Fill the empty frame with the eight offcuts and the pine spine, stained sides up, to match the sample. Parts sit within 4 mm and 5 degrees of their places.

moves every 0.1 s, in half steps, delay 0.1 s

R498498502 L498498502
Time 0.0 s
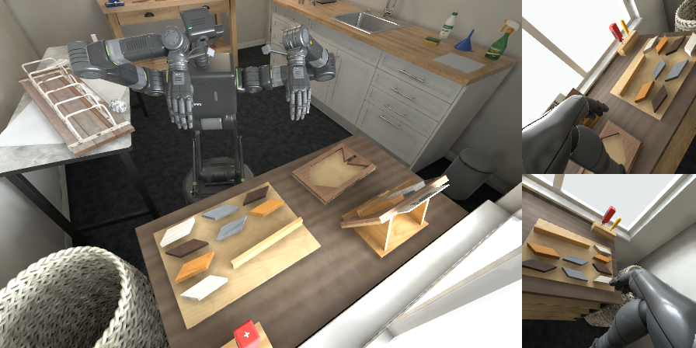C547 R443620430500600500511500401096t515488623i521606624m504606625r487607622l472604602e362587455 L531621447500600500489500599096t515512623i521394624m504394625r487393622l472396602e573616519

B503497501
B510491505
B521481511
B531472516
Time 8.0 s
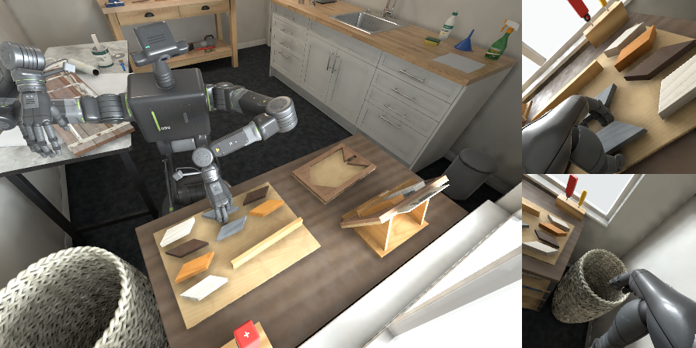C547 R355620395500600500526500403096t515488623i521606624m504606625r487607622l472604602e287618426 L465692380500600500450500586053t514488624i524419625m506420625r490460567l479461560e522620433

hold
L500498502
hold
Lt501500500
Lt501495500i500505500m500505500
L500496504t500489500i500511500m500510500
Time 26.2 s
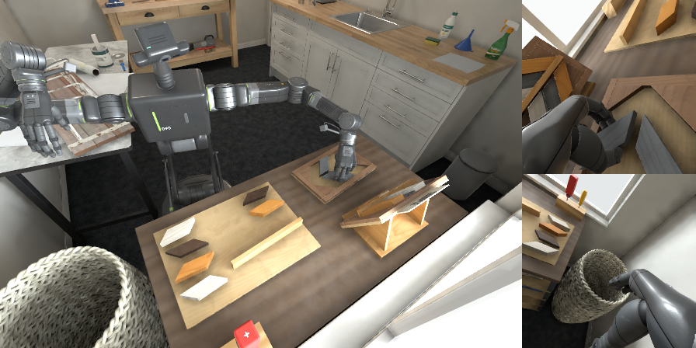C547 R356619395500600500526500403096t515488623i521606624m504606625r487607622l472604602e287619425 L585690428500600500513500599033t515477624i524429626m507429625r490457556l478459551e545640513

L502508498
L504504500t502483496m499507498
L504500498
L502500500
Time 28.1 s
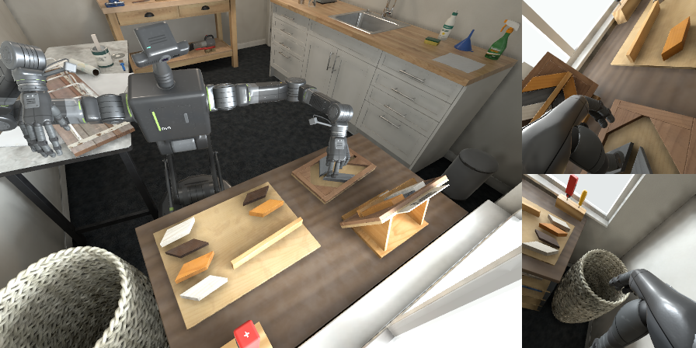C547 R356619395500600500526500403096t515488623i521606624m504606625r487607622l472604602e287619425 L571677423500600500500500600047t515484624i524422626m506423625r490459562l478461557e543641517

L391498469500480502500r500500502l501500502
L391498467500480502500r500500502
L391498467500482502500
L393498467500482500500r500501501
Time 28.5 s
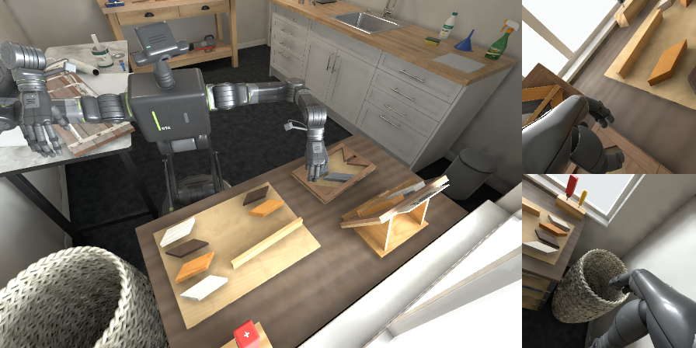C547 R356620395500600500526500403096t515488623i521606624m504606625r487607622l472604602e287619425 L550677417500600500487500599047t515484624i523422626m506423625r490459565l479461559e543642517

L393498469500480500500
L391500469500480502500
L391500467500480502500
L391498467500480502500
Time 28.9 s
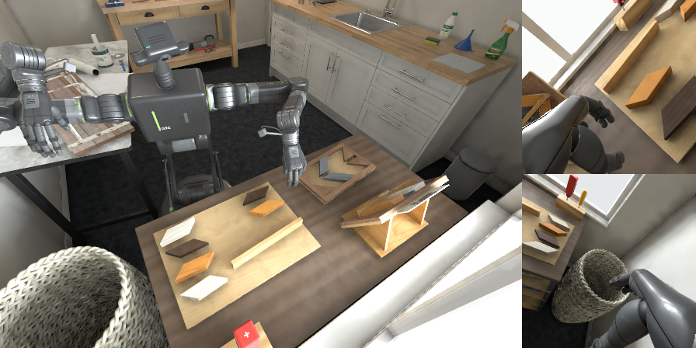C547 R356620395500600500526500403096t515488623i521606624m504606625r487607622l472604602e287619425 L529677410500600500474500597047t515484624i523422626m506423625r490460566l479461559e546637509

Re500500500 L393498467500480500500e507448398
L403506471500482500500e499450398
L415514476500484500500e495456398
L439530483500486502500e490478419
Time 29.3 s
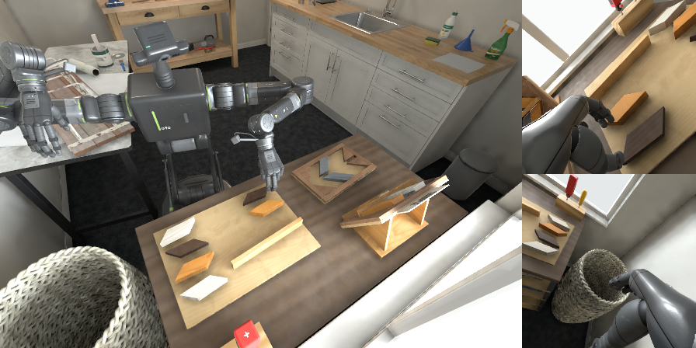C547 R355620394500600500526500403096t515488623i521606624m504606625r487607622l472604602e287619425 L506678403501600500460500592047t515484624i523422626m506423625r490460566l479461559e547626484

L463536488500490502500
L484538497500494500500
L494528500
L498516502
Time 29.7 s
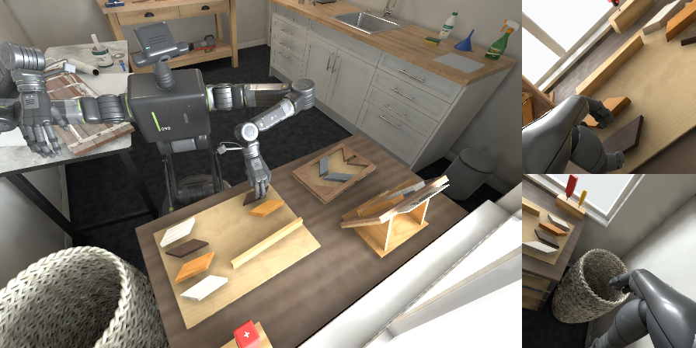C547 R355620394500600500526500403096t515488623i521606624m504606625r487607622l472604602e287619425 L499684401500600500455500589047t515484624i523422626m506423625r490460566l479461559e546625477

L500504502
hold
hold
hold
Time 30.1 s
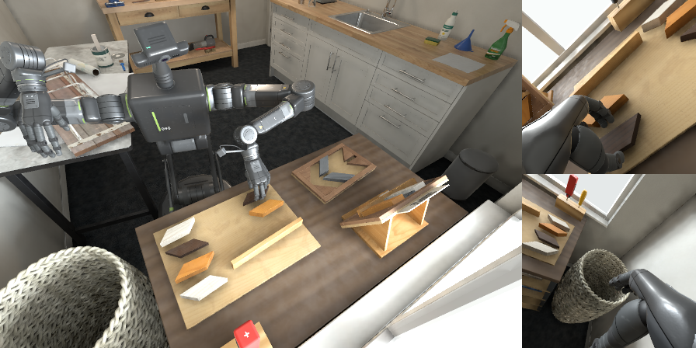C547 R356620394500600500526500403096t515488623i521606624m504606625r487607622l472604602e287619425 L499686401500600500455500589047t515484624i523422626m506423625r490460566l479461559e546626476

hold
L502498502
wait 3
L502512500
L502524500500498502500
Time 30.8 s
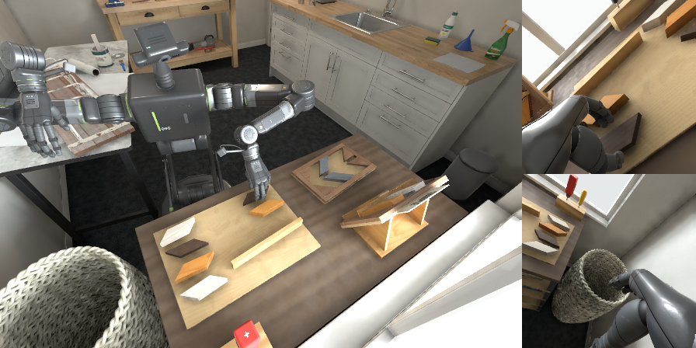C547 R355620394500600500526500403096t515488623i521606624m504606625r487607622l472604602e287619425 L499686401500600500455500589047t515484624i523422626m506423625r490460566l479461559e546626477

L500526502
L500516502
L500508502
hold
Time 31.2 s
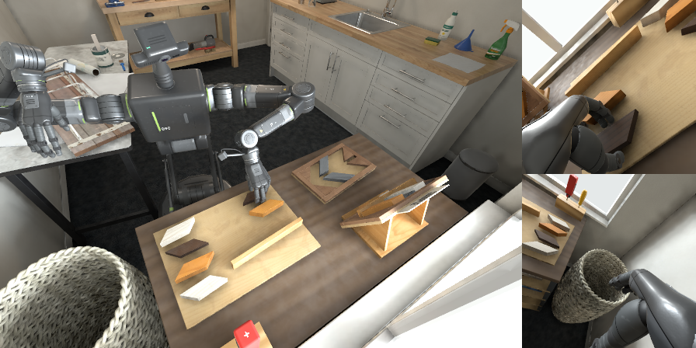C547 R356620394500600500526500403096t515488623i521606624m504606625r487607622l472604602e287619425 L499691401499600500454500589047t515484624i523422626m506423625r490460566l479461559e546628476

hold
Lt500497500i500503500m500502500
Lt500492500i500506500m500505500
Lt500495500
Lt500496500i500506500m500505500
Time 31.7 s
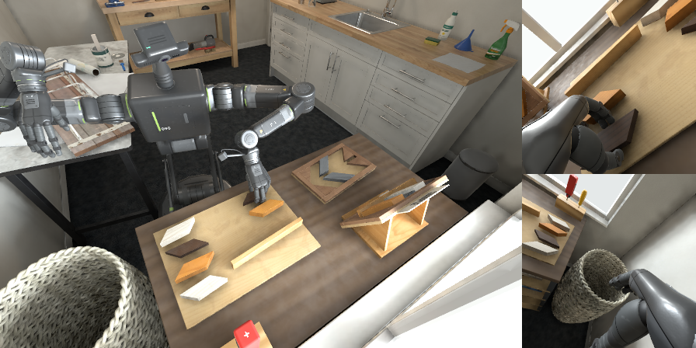C547 R355620394500600500526500403096t515488623i521606624m504606625r487607622l472604602e287619425 L499691401499600500454500589038t515480624i523426626m506426625r490460566l479461559e546628476

Lt499500500i500505500m500505500
Lt500501500i500501500m500500501
Lt500493499i500503499m500501499r500500499l500500499
L498496502t501485497i500505498m500504498r500500497l500500497
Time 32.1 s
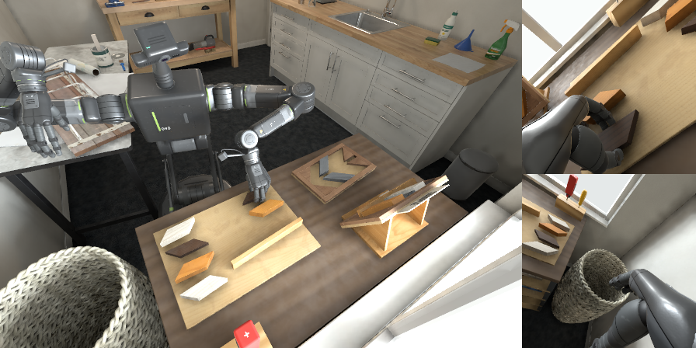C547 R355620394500600500526500403096t515488623i521606624m504606625r487607622l472604602e287619425 L499691401499600500454500589037t515480624i524429626m506428626r490460566l479461559e546628476

L498484502t502482496i499508498m500507497
L500466502498502498500r500500497l501500497
L508444504498504498500i499510498m499509497r500500497l501499498
L522432509500506500500m499508498l501499498e506484540
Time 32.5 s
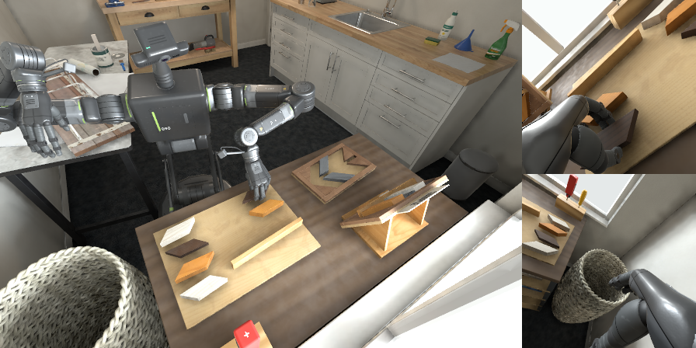C547 R356620394500600500526500403096t515488623i521606624m504606625r487607622l472604602e287619425 L499687401500600500455501589033t515477624i524429625m507429625r490460562l479460556e546627476

L549438520500510500500r500500497l500500498e508502574
L579452532500514500500e509526603
L598476541500516500500t501483496i499509498r500499497l500500498
L606488543500516500500
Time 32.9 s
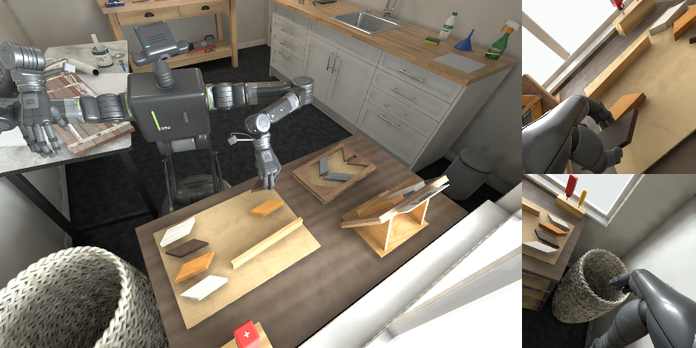C547 R355620394500600500526500403096t515488623i521606624m504606625r487607622l472604602e287619425 L510676406500600500461500592033t515478624i524430625m506429625r490460559l479460554e547628490

L608498543500516500500
L608498543500518500500r499499499l500499499
L610500543500518500500e476546575
L608498543500518498500e479542559
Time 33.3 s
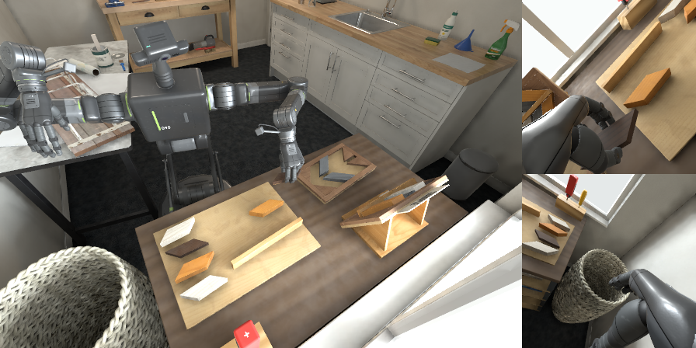C547 R356620395500600500526500403096t515488623i521606624m504606625r487607622l472604602e287619425 L532676414500600500472500596033t515477624i524430625m506429625r490459557l479459552e545638512

L606498543500516498500r500499499l500499499e482536543
L606498543500516498500
L608498543500516500500
L608498543500518500500
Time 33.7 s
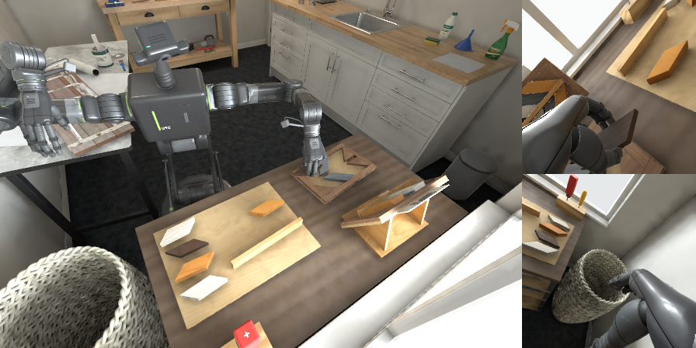C547 R356619395500600500526500403096t515488623i521606624m504606625r487607622l472604602e287619425 L554676423500600499483500599033t515477624i524430625m506429625r490458556l478458551e541645521

L606498541500518498500
L608498543502518498500e505500488
L606498541502516498500
L608498541500516498500
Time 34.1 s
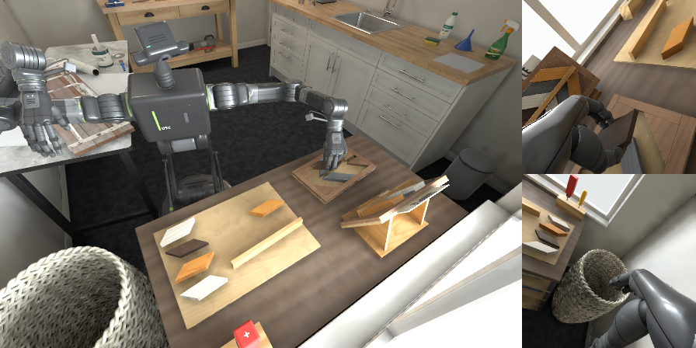C547 R356620395500600500526500403096t515488623i521606624m504606625r487607622l472604602e287619425 L578676433499600500497500600033t515477624i524430625m506429625r490458556l478458551e542645521

L606498541500518498500
L602500541500516498500
L592508536500516498500
L579518532502514498500
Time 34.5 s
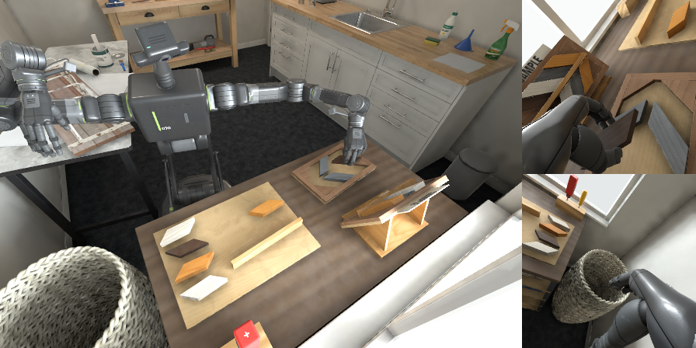C547 R356619395500600500526500403096t515488623i521606624m504606625r487607622l472604602e287619425 L596676440499600499507501600033t515477624i524430625m506429625r490458556l478458551e544641515

L555528523502510498500
L533538514500506498500
L514536507
L504526504
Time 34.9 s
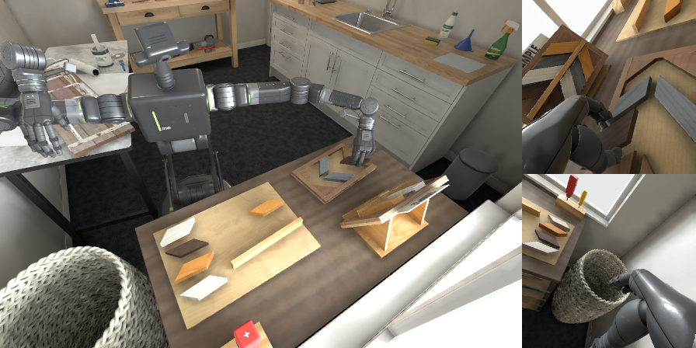C547 R356620395500600500526500403096t515488623i521606624m504606625r487607622l472604602e287619425 L607683444500600499513501599033t515477624i524430625m506429625r490458556l478458551e546636505

L498512502
hold
hold
hold
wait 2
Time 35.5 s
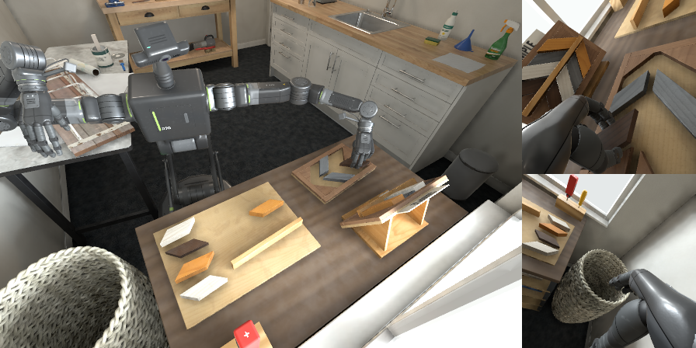C547 R356620395500600500526500403096t515488623i521606624m504606625r487607622l472604602e287619425 L607686444500600499513501599033t515477624i524430625m506429625r490458556l478458551e547636505

L498496498
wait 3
L496498500502500500500
L496502498506500500500
L498506496510500498500
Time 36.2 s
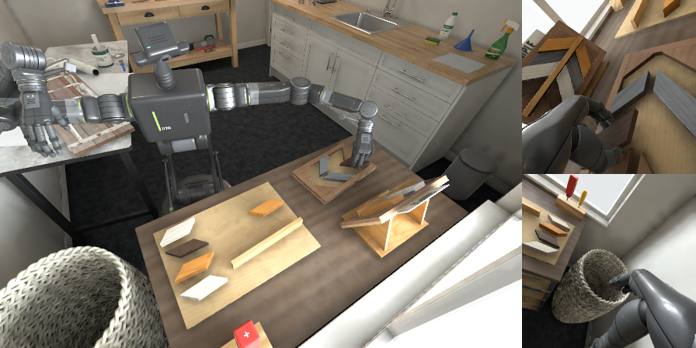C547 R356620395500600500526500403096t515488623i521606624m504606625r487607622l472604602e287619425 L607686444500600500513500599033t515477624i524430625m506429625r490458556l478458551e547636505

L498508496514500497500
L498508496516498497500
L498508494516500497500
L498510496514500497500
